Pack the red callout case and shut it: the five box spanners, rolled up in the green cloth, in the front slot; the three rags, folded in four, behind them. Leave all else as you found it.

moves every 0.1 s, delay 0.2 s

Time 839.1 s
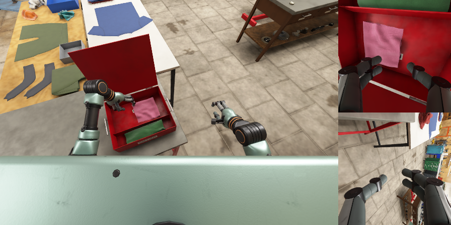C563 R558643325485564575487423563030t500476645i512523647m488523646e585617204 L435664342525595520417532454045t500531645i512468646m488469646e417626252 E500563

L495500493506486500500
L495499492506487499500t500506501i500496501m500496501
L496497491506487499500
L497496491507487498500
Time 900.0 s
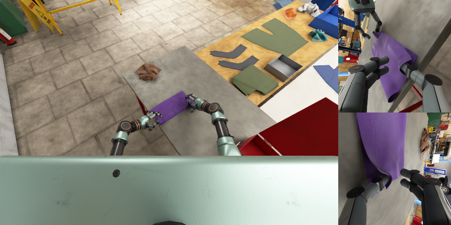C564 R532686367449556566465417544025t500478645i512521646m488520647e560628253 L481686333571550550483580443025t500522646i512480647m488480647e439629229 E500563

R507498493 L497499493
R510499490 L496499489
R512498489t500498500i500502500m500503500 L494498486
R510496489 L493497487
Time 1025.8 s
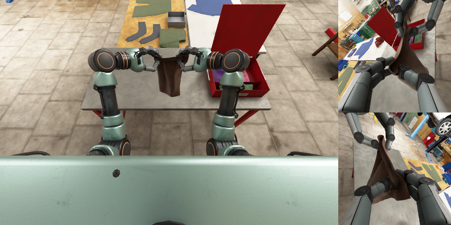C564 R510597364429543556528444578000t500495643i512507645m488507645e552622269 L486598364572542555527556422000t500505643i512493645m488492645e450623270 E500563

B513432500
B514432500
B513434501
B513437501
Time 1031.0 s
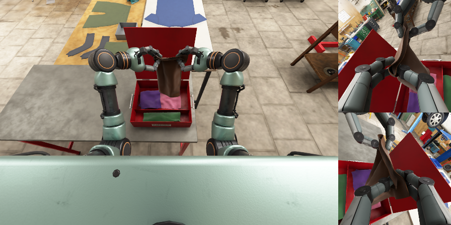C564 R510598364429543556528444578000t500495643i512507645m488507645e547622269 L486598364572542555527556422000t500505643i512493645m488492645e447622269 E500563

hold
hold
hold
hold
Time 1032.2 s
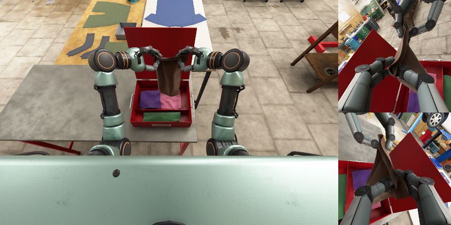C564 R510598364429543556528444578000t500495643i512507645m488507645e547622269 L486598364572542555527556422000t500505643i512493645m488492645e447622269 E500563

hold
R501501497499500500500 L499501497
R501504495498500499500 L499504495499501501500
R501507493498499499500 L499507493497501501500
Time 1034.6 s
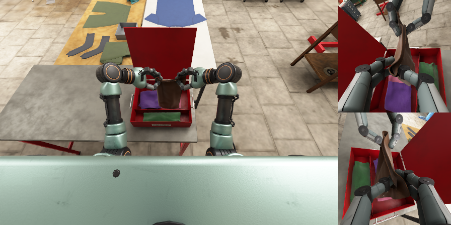C564 R510621352431561540518460590000t500495643i512507645m488507645e546625260 L486620353570560539516540410000t500505643i512493645m488492645e447625261 E500563

R502509507501500499500 L499509506501499501500
R502509508501501498500 L499509508501499501500
R501509509 L499509509
R501510509501501499500 L499509509501499501500
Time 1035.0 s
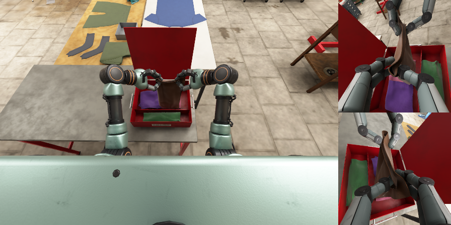C564 R510625356432561541518459589000t500495643i512507645m488507645e546625261 L486625356568561541517541410000t500505643i512493645m488492645e448625261 E500563

R502510509 L499509509
R502510509502501499500 L499510509501499501500
R501511510 L499511510501499502500
R501512511501501498500 L499511511
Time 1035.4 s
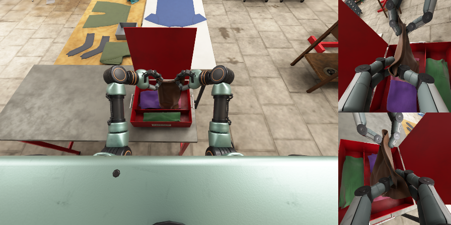C564 R510630360433561543518458589000t500495643i512507645m488507645e546625262 L486630360567561542517542411000t500505643i512493645m488492645e448625263 E500563

R502511511 L499511511502500501500
R501511512501501499500 L499512512502499501500
R501512512 L499512512
R501512512501501499500 L499511512501499501500
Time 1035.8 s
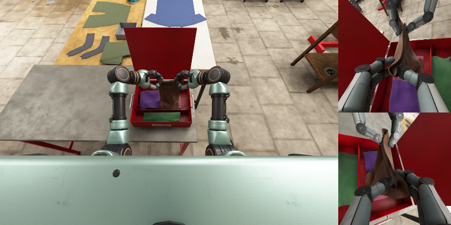C564 R510635365435562544519457588000t500495643i512507645m488507645e547624264 L486635365566562543517544412000t500505643i512493645m488492645e447624265 E500563

R502511512502501498500 L499511512
R501510512 L499511512502499501500
R501510511 L499510511502499502500
R501510510502501499500 L499510511
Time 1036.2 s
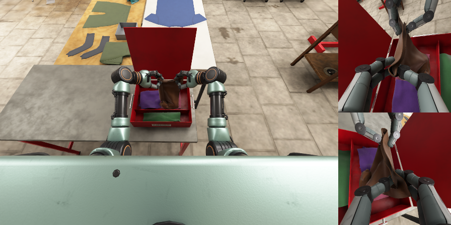C564 R510640371436562546519455587000t500495643i512507645m488507645e547623267 L486640371565562545517545412000t500505643i512493645m488492645e447623268 E500563

R502510511 L499509511501499501500
R501510511502501499500 L499509510502499501500
R501509511 L499510511502499501500
R501509510501501498500 L499509511502499501500
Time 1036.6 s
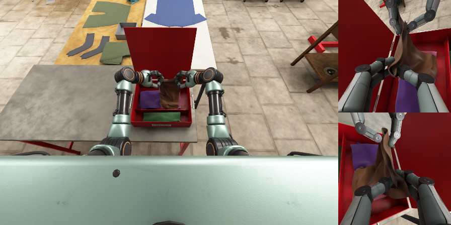C564 R510645376437562548519453586000t500495643i512507645m488507645e547622270 L486645376563562546518547413000t500505643i512493645m488492645e447622270 E500563

R501509510502501498500 L499508510502499501500
R501509510502501499500 L499509510502499501500
R501508510 L499508510502499501500
R502508510502501500500 L499508510
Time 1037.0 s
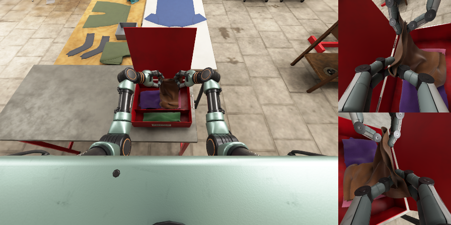C564 R510650381439562550519451585000t500495643i512507645m488507645e548621272 L486650381562561549518549415000t500505643i512493645m488492645e447621273 E500563

R502508510 L499508510501499501500
R501508510502501499500 L499508510502499500500
R502508510 L499508509502499500500
R502508509502501500500 L498508509502499500500
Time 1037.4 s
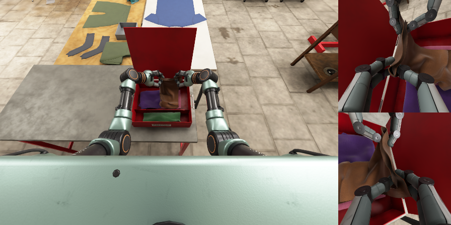C564 R510654386439561551520449584000t500495643i512507645m488507645e548619276 L486654386561561550518551416000t500505643i512493645m488492645e446619277 E500563

R502507509 L498507509
R502507508 L499506508501499500500
R502505507502501500500 L499505507502499500500
R502504504 L499504505
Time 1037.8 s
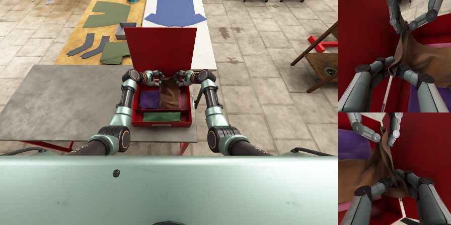C564 R510658390440560553521448583000t500495643i512507645m488507645e549616280 L486658390561560552519553417000t500505643i512493645m488492645e446617280 E500563

R501503502 L498502503
R501500501
L499499500
hold
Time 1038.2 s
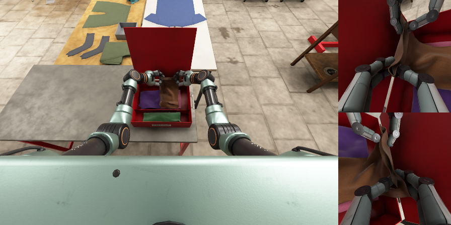C564 R510660392440559554521446582000t500495643i512507645m488507645e549616281 L486660393561559553520554418000t500505643i512493645m488492645e446616282 E500563

hold
R502495499 L499495498
R502492498 L499492497
R502489496499500499500 L499488496499500501500
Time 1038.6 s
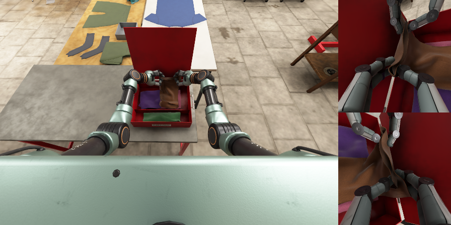C564 R510659392440559554521446582000t500495643i512507645m488507645e549616281 L486659393561559553520554418000t500505643i512493645m488492645e446616282 E500563

R502486495 L498486496
R501484495499499500500 L498484496499500500500
R501486495499499500500 L499485495499501500500
R502486495 L499485494499501500500
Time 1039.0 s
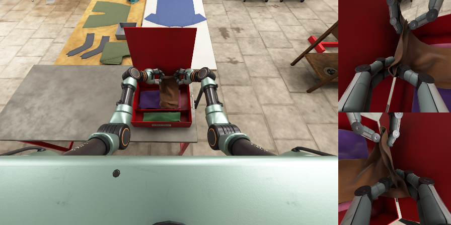C564 R510654391440560553521447582000t500495643i512507645m488507645e549616280 L486654392560560553520553417000t500505643i512493645m488492645e446616281 E500563

R502486494499500500500 L499486494499500500500
R502486494498500500500 L499486494499500500500
R502485494 L499485494499501500500
R501486494499499499500 L499486494499501500500
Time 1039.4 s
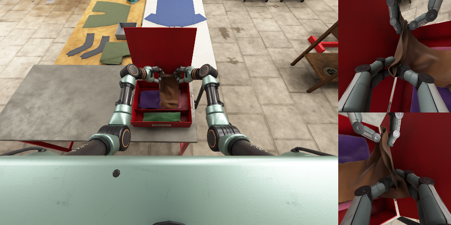C564 R510649389440561552520449584000t500495643i512507645m488507645e548617279 L486649389561561551519551416000t500505643i512493645m488492645e446617280 E500563

R501487493 L498486494499500500500
R501486493499499500500 L498487493499500500500
R502487493 L499487493499501500500
R502487493499500501500 L499487492
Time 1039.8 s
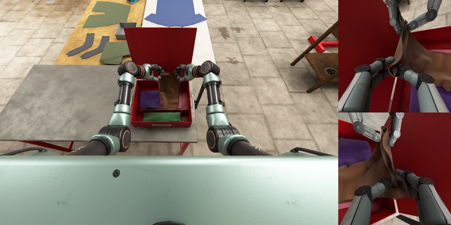C564 R510643387439562550519450585000t500495643i512507645m488507645e548617278 L486644387561561550518550415000t500505643i512493645m488492645e447617279 E500563

R502487492498499501500 L499486492499501499500
R502487492 L499487492498501499500
R502487491 L498487492
R501488491499500501500 L498488491499500500500
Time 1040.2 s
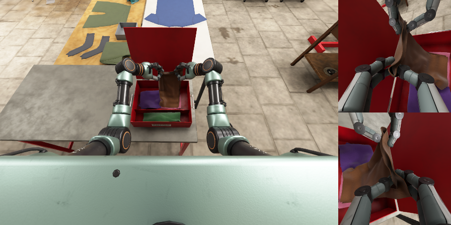C564 R510638384438562548519452586000t500495643i512507645m488507645e548618278 L486638384563562547518548414000t500505643i512493645m488492645e447618278 E500563

R501489491499499501500 L499488490499500499500
R502489491499499500500 L499488491499501499500
R502490492499500500500 L499490492
R501492494499500500500 L499493494
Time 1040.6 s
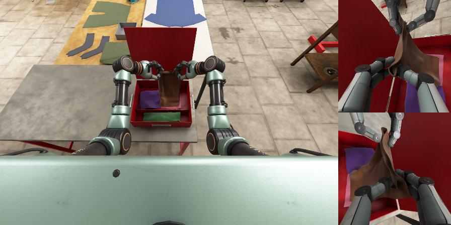C564 R510634381437562547519453586000t500495643i512507645m488507645e548619276 L486634381564562546518547413000t500505643i512493645m488492645e447619277 E500563

R501495495 L499495495499500500500
hold
hold
L499498499
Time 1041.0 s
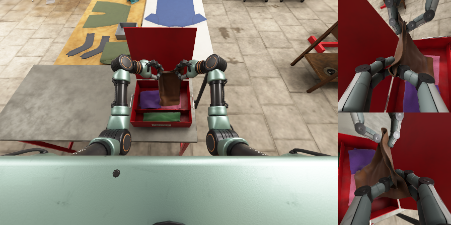C564 R510632379437562546519454587000t500495643i512507645m488507645e547619276 L486632379564562545517546413000t500505643i512493645m488492645e447619276 E500563

hold
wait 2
R502498499500500500500
hold
hold
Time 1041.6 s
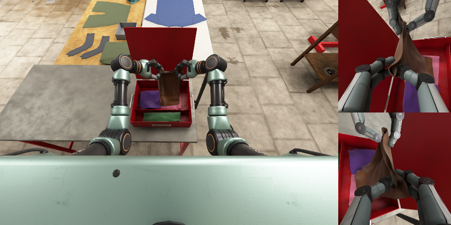C564 R510632379437562546519454587000t500495643i512507645m488507645e548619276 L486632379564562545517545413000t500505643i512493645m488492645e447619277 E500563

R501499498500500500500
hold
R501499499
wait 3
R502501501 L499500501
R502503503 L499502503501500500500
R501505506501501500500 L499505506
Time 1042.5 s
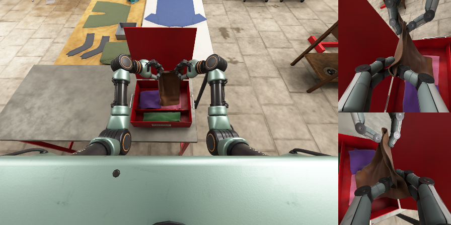C564 R510632379437562546519454587000t500495643i512507645m488507645e548619276 L486632380564562545517545413000t500505643i512493645m488492645e447619277 E500563

R501507507502501499500 L498507507502499500500
R501508508 L498508508502499501500
R501508508502501499500 L499509508502499501500
R502508507 L499508508
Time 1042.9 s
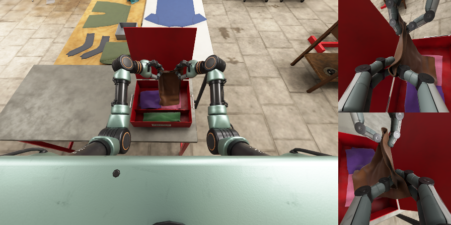C564 R510635382437562547519453586000t500495643i512507645m488507645e548618277 L486635383564561547518547414000t500505643i512493645m488492645e446618278 E500563

R502508506502501500500 L499508506502499500500
R502509507502501500500 L499508506502499501500
R502509507502501499500 L499509506502499501500
R502509506502501499500 L499509507
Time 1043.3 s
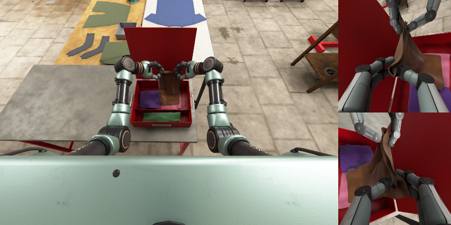C564 R510639386438561550520451585000t500495643i512507645m488507645e548617278 L486639386563561549519549415000t500505643i512493645m488492645e446617279 E500563

R501510506 L499510507502499501500
R501510507502501499500 L499510507
R502510506 L499510506502499500500
R501510505502501499500 L499510505502499500500
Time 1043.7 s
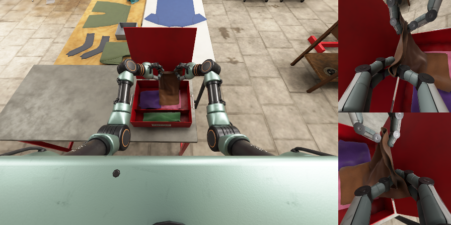C564 R510644389439560551520449584000t500495643i512507645m488507645e548616280 L486644390562560551519551416000t500505643i512493645m488492645e446616281 E500563

R501510504 L499510504502499501500
R502510503502501499500 L499509503
R502510502 L499509501501499501500
R502509500 L499509500
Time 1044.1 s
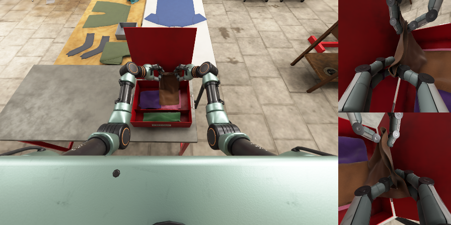C564 R510649392440559553521447582000t500495643i512507645m488507645e548616281 L486649392561559553519553418000t500505643i512493645m488492645e446616282 E500563

R502509500 L499509500
R502509500 L499509500
R501509500 L498509500
R501509499 L498509500
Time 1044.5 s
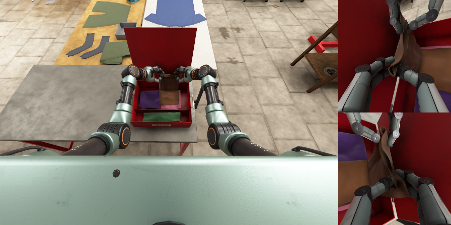C564 R510653393440559554521446582000t500495643i512507645m488507645e549616281 L486653393560559553520554418000t500505643i512493645m488492645e446616282 E500563

R502509499 L499508499
R502508499 L499508499
R502508499 L499508499
R502508498 L499507498500500500500
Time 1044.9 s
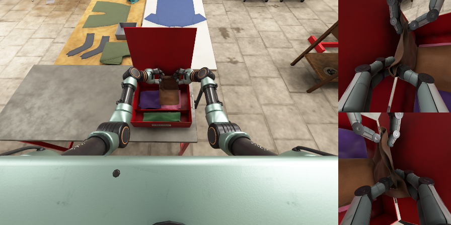C564 R510658393440559554521446582000t500495643i512507645m488507645e549615282 L486658393560559553520554418000t500505643i512493645m488492645e446615282 E500563

R502507497499500500500 L499507497499500500500
R501507496 L498507496499501500500
R501507495498499500500 L498506495499501500500
R501507494 L499506494498500500500
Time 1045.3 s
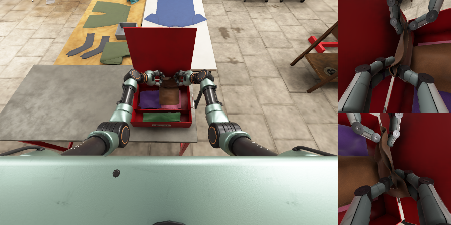C564 R510661392440560554521447582000t500495643i512507645m488507645e549615282 L486662393561560553520553417000t500505643i512493645m488492645e445615283 E500563

R502506493499499499500 L499507493498500500500
R502506492499500499500 L499506493
R502504493499500500500 L499504493499501501500
R501503494499500500500 L499502494
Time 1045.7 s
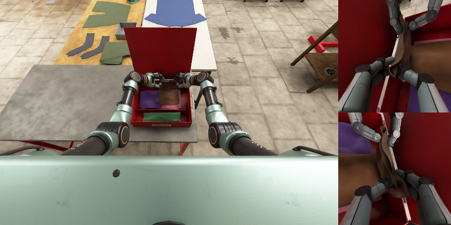C564 R510665390440561552520449584000t500495643i512507645m488507645e549616281 L486665391561561551519551416000t500505643i512493645m488492645e445616282 E500563

R502502496 L499501496
L499501497
L499499498
hold
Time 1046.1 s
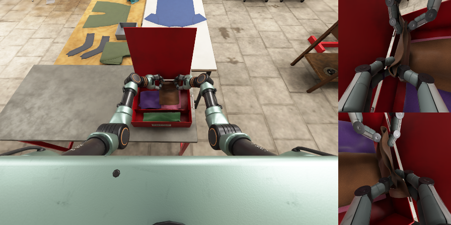C564 R510666389440561551520450584000t500495643i512507645m488507645e549616280 L486666389561562550518550415000t500505643i512493645m488492645e445616281 E500563

hold
hold
R501499497499500499500 L499500497499500500500
R501501495499499499500 L499501495
R501503492498499500500 L499503493498500500500
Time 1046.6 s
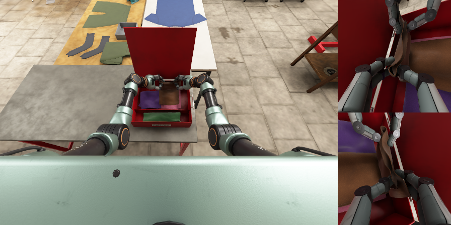C564 R510667388440562550520450585000t500495643i512507645m488507645e549616280 L486667389561562549518550415000t500505643i512493645m488492645e445616281 E500563

R502504490497499500500 L499504491497501500500
R502504490497499500500 L499503490497501500500
R501504491498499500500 L499503490498501500500
R501504490498499499500 L499504490498501501500
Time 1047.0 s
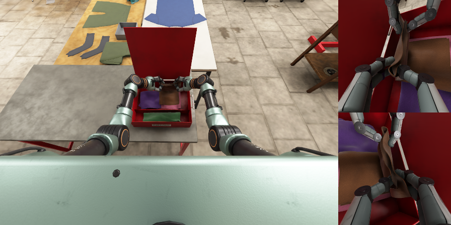C564 R510669385439564547518453587000t500495643i512507645m488507645e550617279 L486669386562564546517547413000t500505643i512493645m488492645e445617280 E500563

R501504489497499499500 L499504490497501501500
R501503489497499500500 L499504489497501500500
R502503489497499500500 L499503489497501500500
R502504489497499500500 L499503489497501500500
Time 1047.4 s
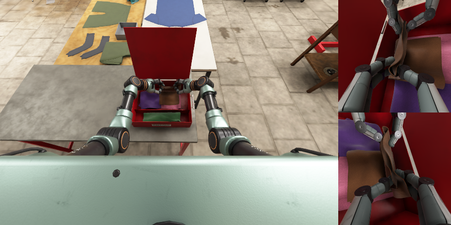C564 R510671381438566544517457589000t500495643i512507645m488507645e550618277 L486671382562566543515543411000t500505643i512493645m488492645e445618278 E500563

R501503489497499499500 L499503489497501500500
R501503488496499499500 L499503488496501500500
R501503488496499500500 L498503488496501501500
R501503488497499500500 L499503489497502501500
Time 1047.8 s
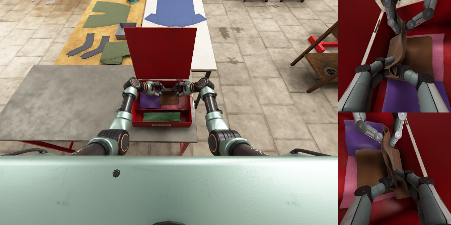C564 R510673377438568540515461591000t500495643i512507645m488507645e549619275 L486673377563568539514539409000t500505643i512493645m488492645e445619276 E500563

R502503489497499500500 L499503489497502500500
R502503489496498500500 L499503489497501500500
R501503489496498499500 L499503489497501500500
R501504489497499499500 L499503489496501500500
